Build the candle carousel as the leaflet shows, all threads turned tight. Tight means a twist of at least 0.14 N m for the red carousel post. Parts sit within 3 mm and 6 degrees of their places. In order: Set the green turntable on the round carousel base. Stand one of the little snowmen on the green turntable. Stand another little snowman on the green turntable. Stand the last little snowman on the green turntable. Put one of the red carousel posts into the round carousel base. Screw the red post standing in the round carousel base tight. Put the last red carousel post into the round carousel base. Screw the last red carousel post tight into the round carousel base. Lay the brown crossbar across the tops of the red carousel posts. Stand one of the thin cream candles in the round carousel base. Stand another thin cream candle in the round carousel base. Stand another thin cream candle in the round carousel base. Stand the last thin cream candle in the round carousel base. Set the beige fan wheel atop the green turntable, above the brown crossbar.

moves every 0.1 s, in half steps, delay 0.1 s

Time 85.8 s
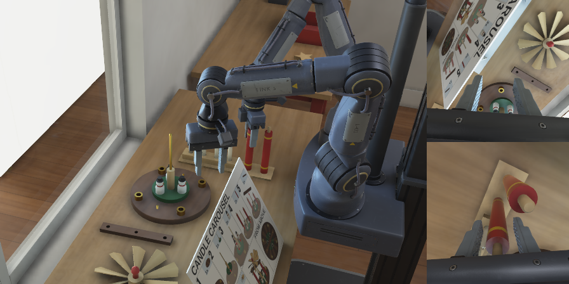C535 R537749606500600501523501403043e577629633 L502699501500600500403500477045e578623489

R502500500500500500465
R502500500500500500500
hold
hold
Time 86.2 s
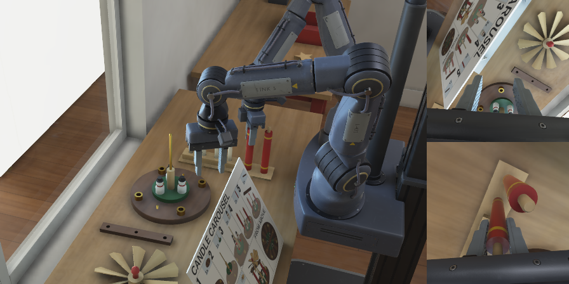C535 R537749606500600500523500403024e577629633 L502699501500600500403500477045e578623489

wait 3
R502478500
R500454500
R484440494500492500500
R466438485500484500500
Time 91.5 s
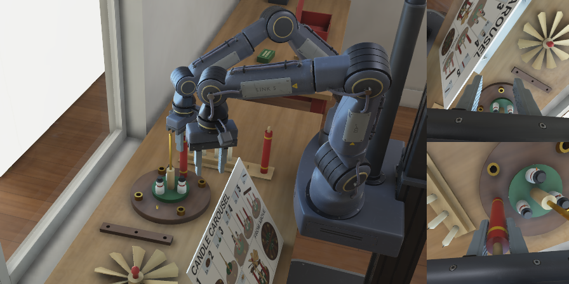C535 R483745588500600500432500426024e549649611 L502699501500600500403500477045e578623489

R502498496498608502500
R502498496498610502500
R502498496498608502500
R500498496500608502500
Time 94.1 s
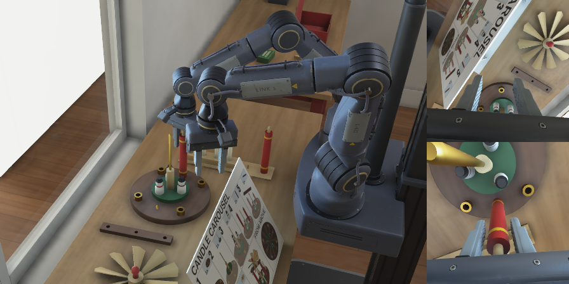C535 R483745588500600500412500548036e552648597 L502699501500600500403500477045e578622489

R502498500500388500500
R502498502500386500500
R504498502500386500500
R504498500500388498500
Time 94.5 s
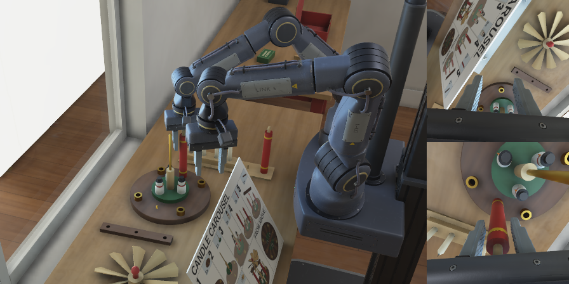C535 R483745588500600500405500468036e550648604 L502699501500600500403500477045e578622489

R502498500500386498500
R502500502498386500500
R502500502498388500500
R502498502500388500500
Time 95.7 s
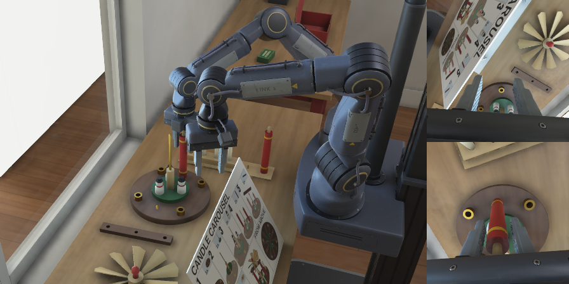C535 R483745588501600501592500462036e546654622 L502699501500600500403500477045e578622489

R502498500500386500500e492522528
R502500500500386500500
R502500502500386500500
R502498502500388500500
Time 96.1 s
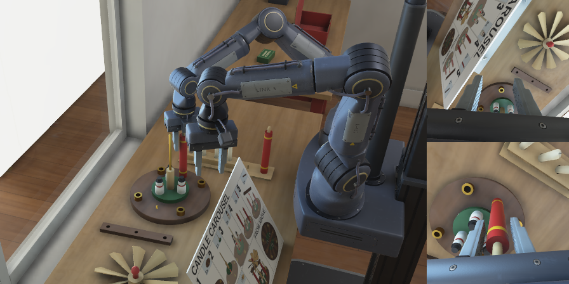C535 R483745588500600501591499541036e544658628 L502699501500600500403500477045e578623489

R504498500500386500500
R502498500500386500500
R502498500500384498500
R502500502500386498500
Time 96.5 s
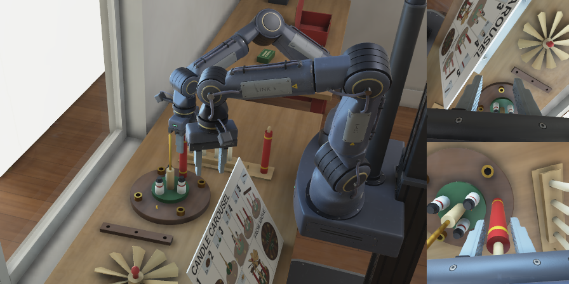C535 R483745587499600501534499594036e543661632 L502699501500600500403500477045e578623489

R502500502498388500500
R502498502498410500500
R502498500500454500500
hold
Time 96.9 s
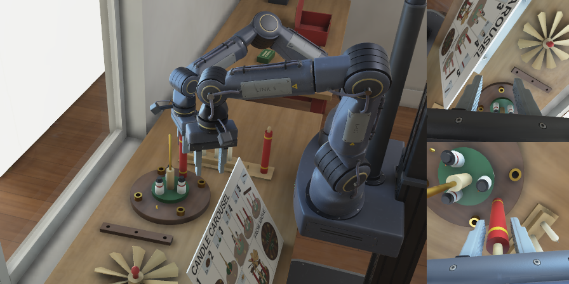C535 R483745588500600500459500591036e542665635 L502699501500600500403500477045e578623489

hold
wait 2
R504498502
hold
hold
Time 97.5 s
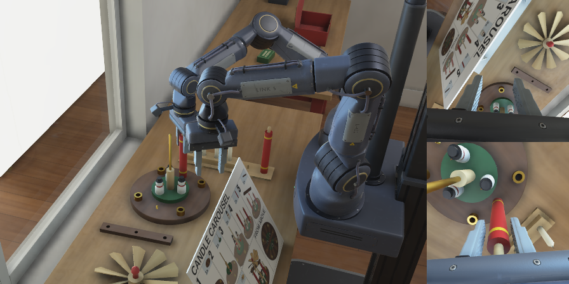C535 R483745588500600501454499589036e542665635 L502699501500600500403500477045e578623489

hold
R504500502500500500464
hold
R502498502
hold
R502498500
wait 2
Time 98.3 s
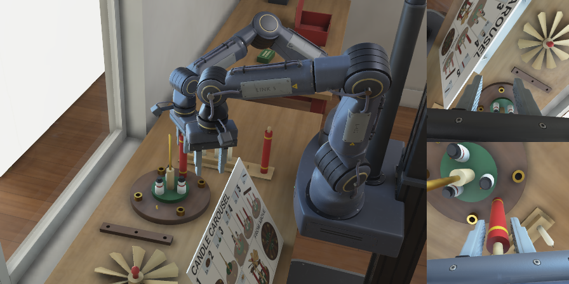C535 R484745588500600501454499589036e542665635 L502699501500600500403500477045e578623489

hold
hold
hold
R502498500500524502500
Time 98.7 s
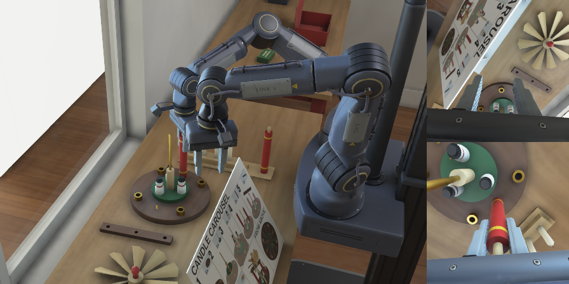C535 R484745588500600501454499589024e542665635 L502699501500600500403500477045e578623489

R502498500500566502500
R502498500500600502500e502488490
R502500502500612502500
R502500502500616502500
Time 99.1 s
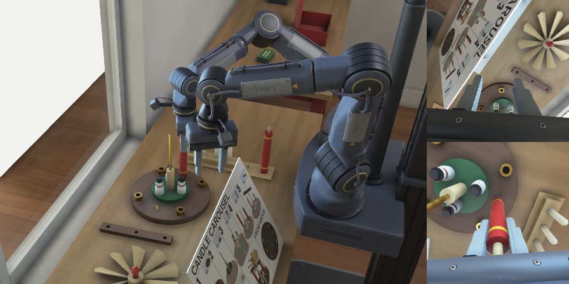C535 R484745588500600500503500600024e543663634 L502699501500600500403500477045e578623489

R502500502500614502500
R502500502502614502500
R502500502502614502500
R502500504502612502500
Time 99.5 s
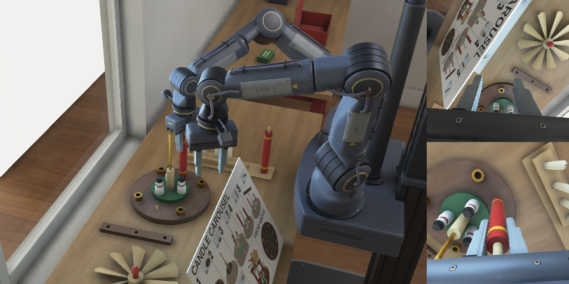C535 R484745587500600500575500566024e544660630 L502699501500600500403500477045e578622489

R502500504502614502500
R504500504502614502500
R504500504502614502500
R504500504504614500500
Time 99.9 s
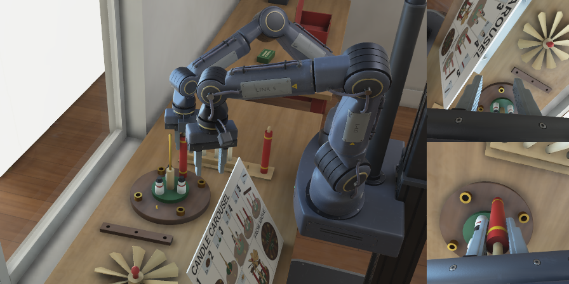C535 R483745587500600500600500491024e545656626 L502699501500600500403500477045e578622489

R504500504504610500500
R506500504502614500500
R506500504502614500500e504492476
R506500502502614500500
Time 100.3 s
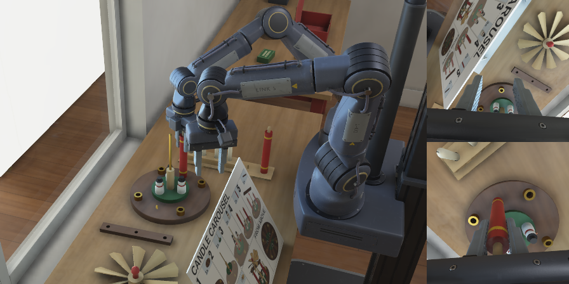C535 R483745588500600500562500422024e547653620 L502699501500600500403500477045e578622489

R504500502502612500500
R506500502502612500500
R506500502502612500500
R504500500502612500500
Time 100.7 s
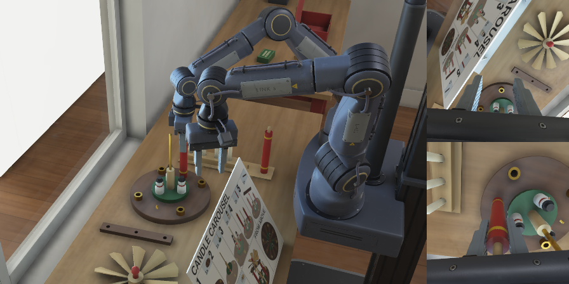C535 R483745588500600500486500401024e548651615 L502699501500600500403500477045e578623490

R504500500502614500500
R504500500500616500500
R504500500500612500500
R504500500500614500500
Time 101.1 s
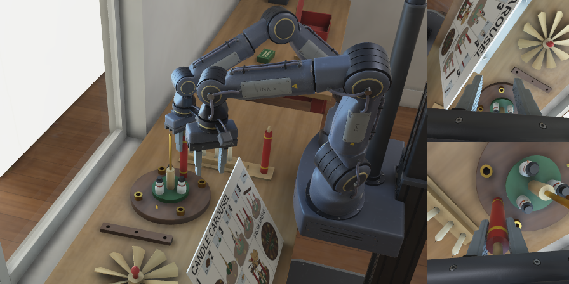C535 R484745588500600500418500443024e550649608 L502699501500600500403500477045e578623490

R504500500500612500500
R502500498500612500500
R502500498500610500500
R502500498500614500500
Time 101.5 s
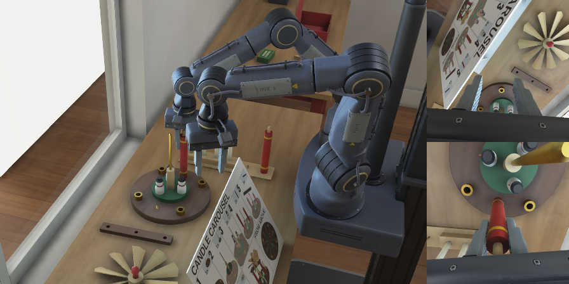C535 R484745588500600500402500520024e551648601 L502699501500600500403500477045e578623489

R502500498500612502500
R502500498500614502500
R500500500500614502500
R500500500500588502500
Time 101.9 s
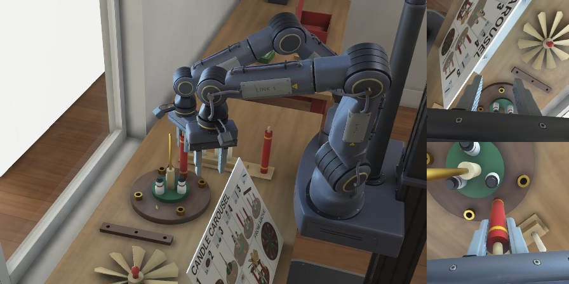C535 R484745588500600500446500584024e553649593 L502699501500600500403500477045e578623489

R500500500500548502500
hold
hold
R500500500500498502512
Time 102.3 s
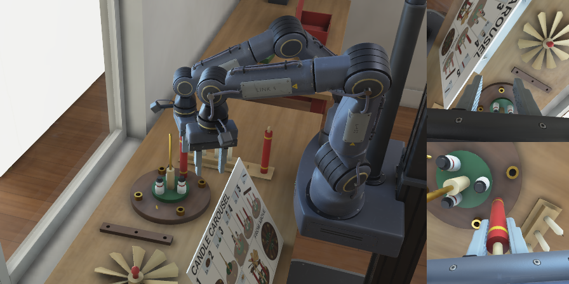C535 R484745588500600500475500597024e553650589 L502699501500600500403500477045e578623489

hold
hold
hold
R502498502500492500500
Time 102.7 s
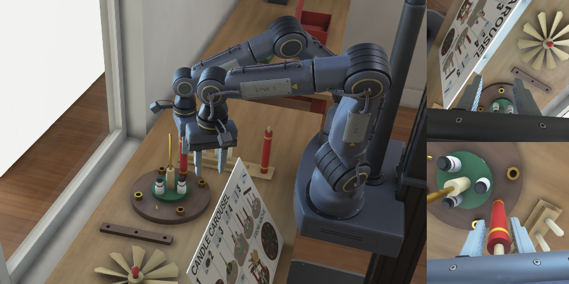C535 R484745588500600500475500597036e553650589 L502699501500600500403500477045e578623489

R502498502500456500500
R502498502500414500500
R502498502500392500500
R502498502500386500500
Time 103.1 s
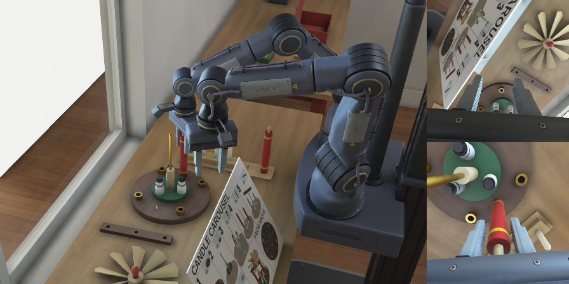C535 R484745588500600500438500579036e553649592 L502699501500600500403500477045e578623489

R502498500500388500500
R502498500500384500500
R502498502498388500500
R504500502498388500500
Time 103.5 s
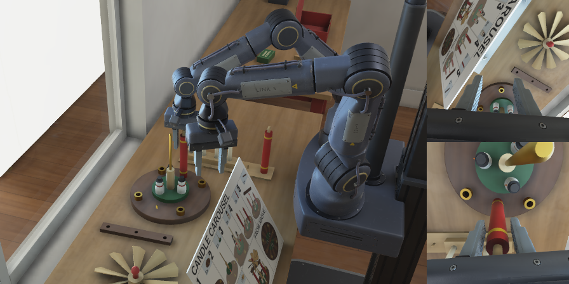C535 R484745588500600500400500509036e551648599 L502699501500600500403500477045e578623489

R504498502500386500500
R502498500500388500500
R502498500500388500500
R502500502500388500500
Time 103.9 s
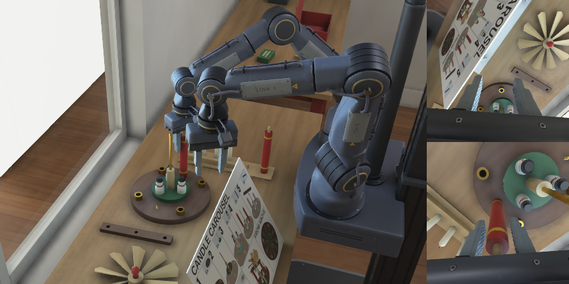C535 R484745588500600500425500434036e550649607 L502699501500600500403500477045e578623489

R504498502500386500500
R502498502500386500500
R502498500500386500500
R502500500500386498500
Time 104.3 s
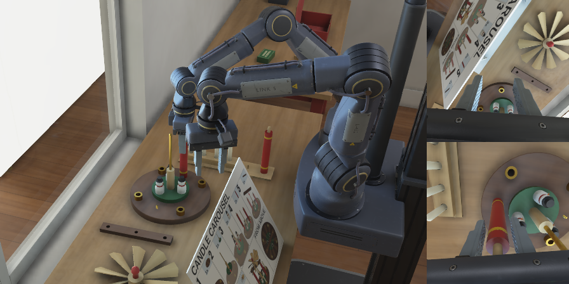C535 R484745588500600500496500400036e548650613 L502699501500600500403500477045e578623489

R502500502500386498500
R502500502500386500500
R504498502500390500500
R504498500500390500500
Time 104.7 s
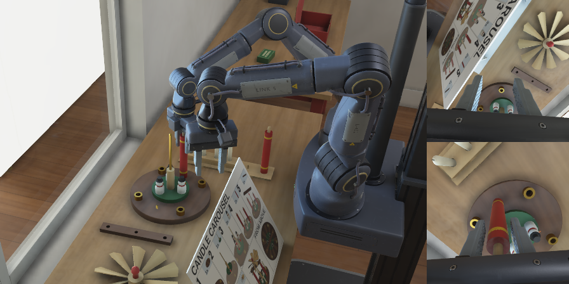C535 R484745588501600501570500429036e547653619 L502699501500600500403500477045e578623489

R502498502498388500500
R502498502498386500500
R502498502500388500500
R502500500500388500500
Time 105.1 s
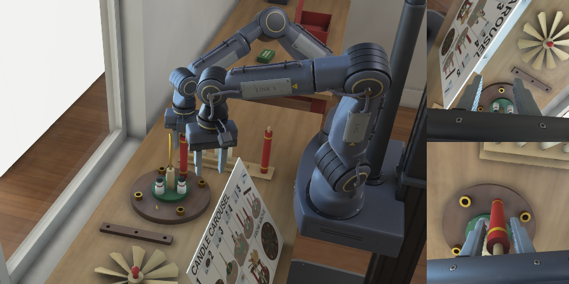C535 R484745588501600501600499502036e545655624 L502699501500600500403500477045e578623489

R502500500500388500500
R502498502500388500500
R502498502500388500500
R502498500500386500500
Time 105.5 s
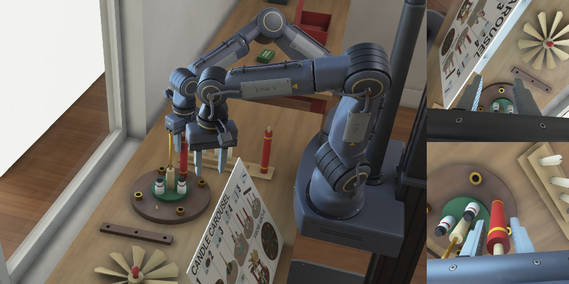C535 R484745588500600501568499574036e544659629 L502699501500600500403500477045e578623490

R502500500498388500500
R502498500498388500500
R502500502500388500500
R504498500500394500500e494522520
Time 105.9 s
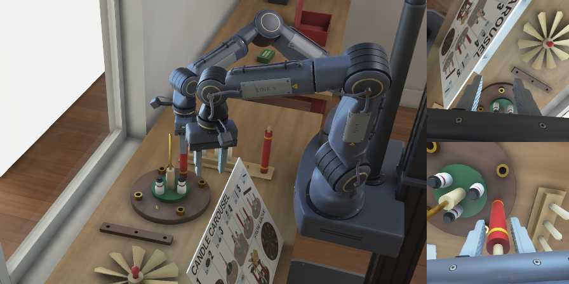C535 R484745588500600500493500600036e543662633 L502699501500600500403500477045e578623490

R502498500500430500500
hold
hold
hold
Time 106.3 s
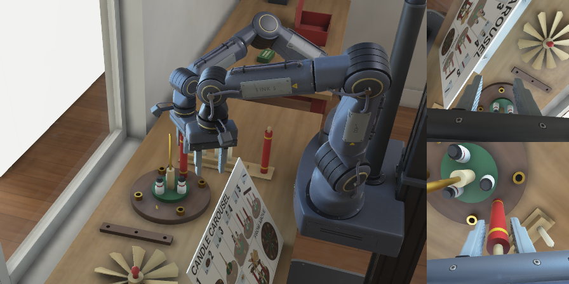C535 R484745588500600501454499589036e542665635 L502699501500600500403500477045e578623489

R504500502500500500464
hold
R502498502
hold
hold
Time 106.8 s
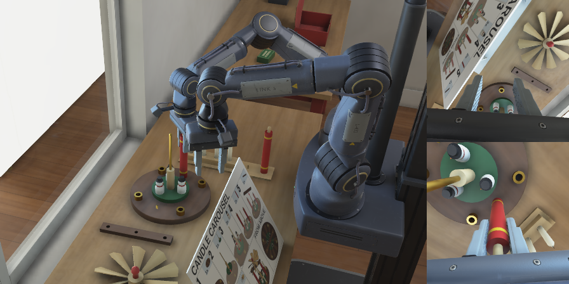C535 R484745588500600501454499589024e542665635 L502699501500600500403500477045e578623489

R502498500
R502498500500524502500
R502498500500568502500
R502498500500600502500
R502498500500612502500
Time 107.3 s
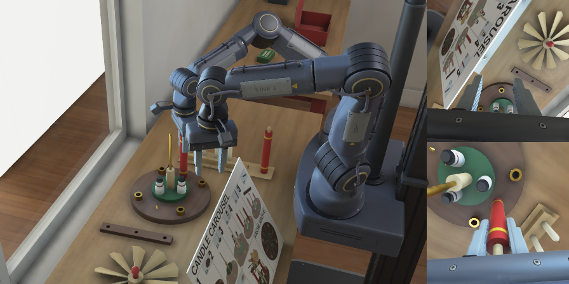C535 R484745588500600500473500596024e543664635 L502699501500600500403500477045e578623489

R502498500500612502500
R502498500500614502500
R502498500500614502500
R502498500500614502500
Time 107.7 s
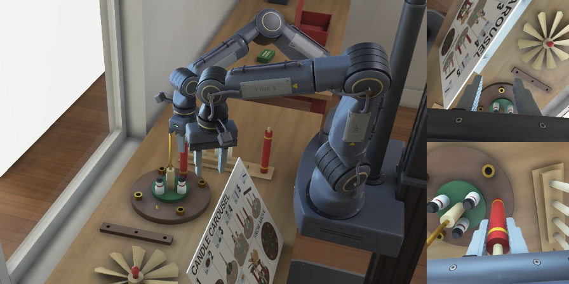C535 R484745588500600500551500586024e544660631 L502699501500600500403500477045e578623489

R502498502502614502500e504486480
R502498502502614502500
R502498502502614502500
R502498500502612502500
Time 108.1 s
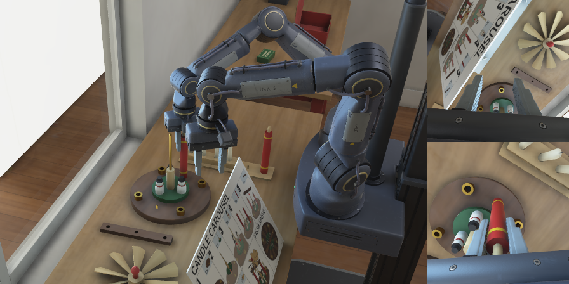C535 R484745588500600500598500521024e545657627 L502699501500600500403500477045e578622489

R502498502502612502500
R502498502502614502500
R502498502502612500500
R502498502502612500500
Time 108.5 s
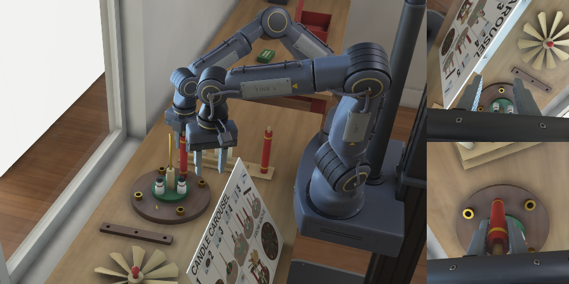C535 R484745588500600500583500444024e547653621 L502699501500600500403500477045e578622489

R502498500502614500500
R502498500502612500500
R502498500502614500500
R502498500502612500500
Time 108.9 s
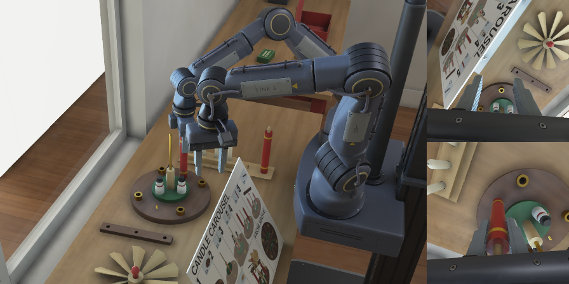C535 R484745588500600500516500401024e548651615 L502699501500600500403500477045e578623489

R502498500502612500500
R502498500502612500500
R502498500500614500500
R502498500500614500500
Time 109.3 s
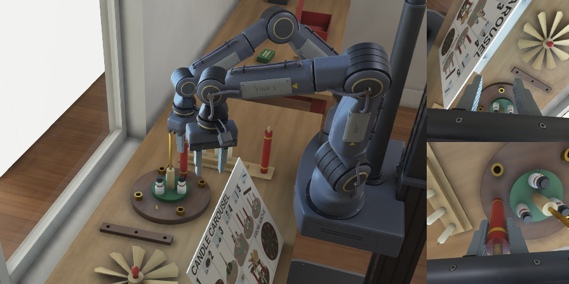C535 R484745588500600500440500420024e549649609 L502699501500600500403500477045e578623489

R502498500500612500500
R502498500500614500500
R502500500500614500500
R502500500500614500500
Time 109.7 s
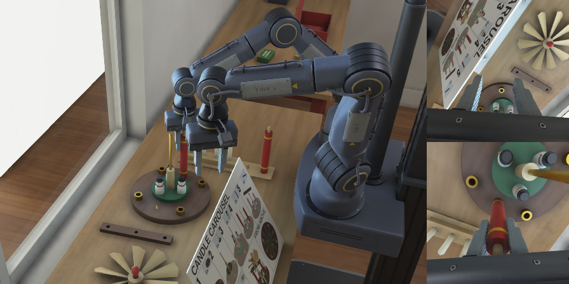C535 R484745588500600500401500489024e551648601 L502699501500600500403500477045e578623489

R502500500500612502500
R502500500500614502500e504504470
R502500500500612502500
R502500500500616502500
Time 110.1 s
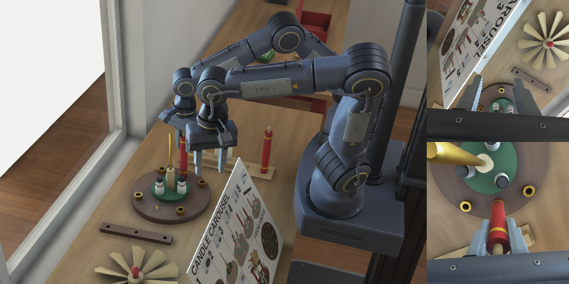C535 R484745588500600500423500564024e552649594 L502699501500600500403500477045e578623489

R502500500500588502500
R502498500500546502500
hold
hold
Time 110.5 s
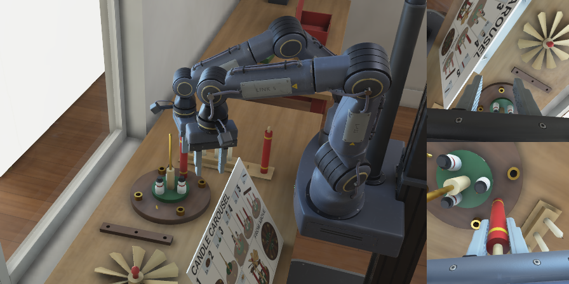C535 R484746588500600500474500597024e553650589 L502699501500600500403500477045e578623489

R502498500500500502512
hold
hold
hold
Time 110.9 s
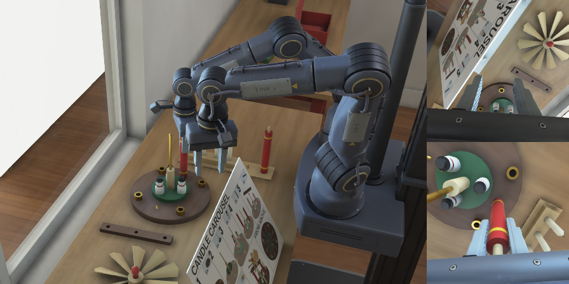C535 R484746588500600500475500597024e553650589 L502699501500600500403500477045e578623489

hold
R502500504
R502500504500492500500
R502500504500454500500
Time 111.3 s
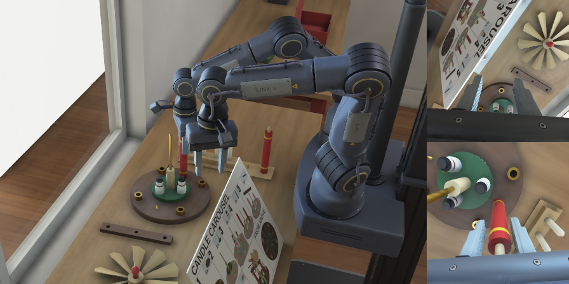C535 R484745587499600500475500597036e553650589 L502699501500600500403500477045e578622489

R502498502500412500500
R502498500500392500500
R502498500500386500500
R502498500500388500500
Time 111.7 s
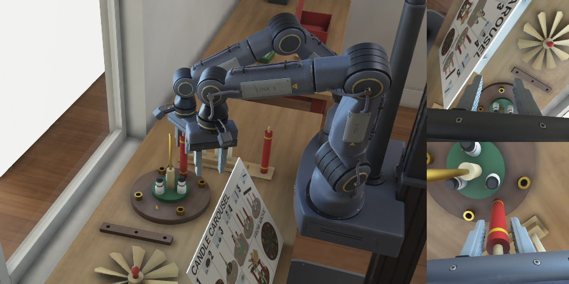C535 R484746588500600500430500571036e552649594 L502699501500600500403500477045e578623489

R502498502500386500500
R502498502500386500500
R504500502500386500500
R504498500500388500500
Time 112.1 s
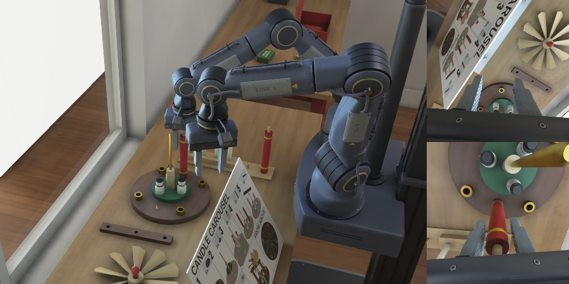C535 R484746588500600500400500499036e551648601 L502699501500600500403500477045e578623489

R502498502500390500500
R502498502500386500500
R502500502500388498500
R504498500500386498500
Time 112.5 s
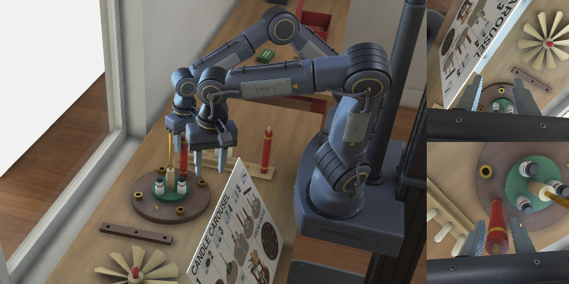C535 R484746588500600500432500427036e550649608 L502699501500600500403500477045e578623489

R502498500500388500500
R502498502500388500500
R504500502500388500500
R504500502500388500500
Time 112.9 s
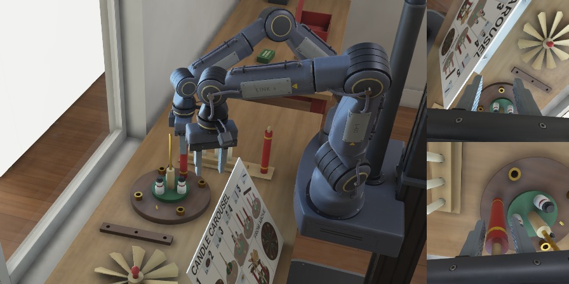C535 R484745588501600500507500400036e548651614 L502699501500600500403500477045e578623489

R502498500500386500500
R502498500500388500500
R502498502500388500500
R502500502500386500500
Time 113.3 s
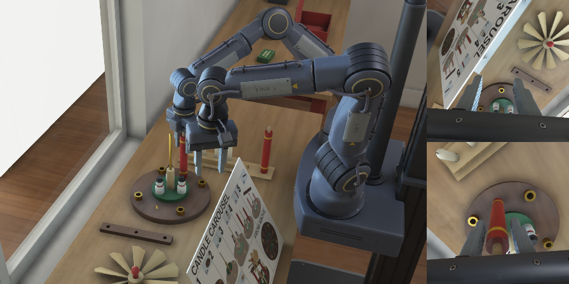C535 R484745588500600501577500436036e546653620 L502699501500600500403500477045e578623489

R502500500500386500500
R502498500500386500500
R502498502500388500500
R502498502500388500500
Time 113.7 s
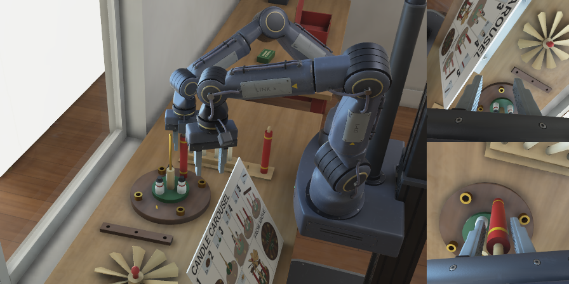C535 R484746588500600501599500512036e545656625 L502699501500600500403500477045e578623489

R504500502500388500500e490524526
R504500502500388500500
R502498500500386500500
R502498500500388500500
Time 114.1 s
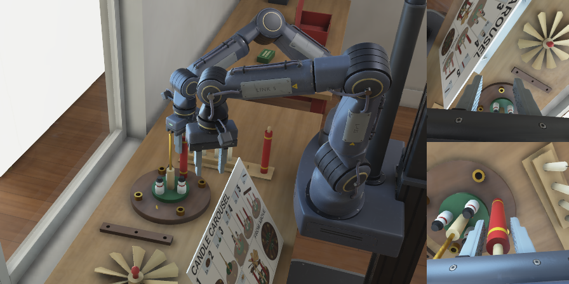C535 R484746588500600501559500580036e544660631 L502699501500600500403500477045e578623489

R502498500500386500500
R502500502500388500500
R502498502500394500500
R502498500500434500500
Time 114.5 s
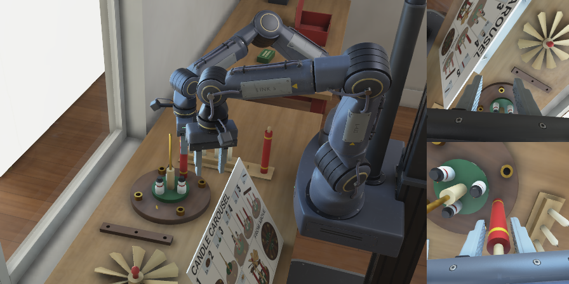C535 R484746588500600500482499598036e543664634 L502699501500600500403500477045e578623489

R502498500500472500500
hold
hold
R502500500500502500464
